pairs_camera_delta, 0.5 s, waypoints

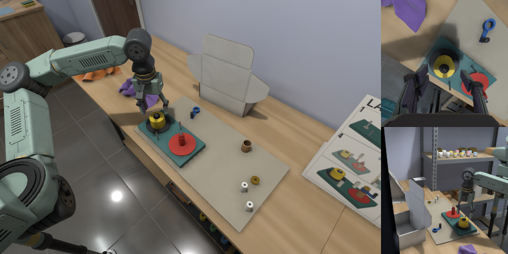R -131 -66 718, 4 63 78, 98 11 -14, 71. Base. Camera 629, -4 -63 -77

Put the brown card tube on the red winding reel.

position x=+77 y=-6 z=-47 rotation rx=-0.3 ry=-0.3 rz=+0.2 grip=-15 | base forward=+0 left=+0 turn_left=+0.0
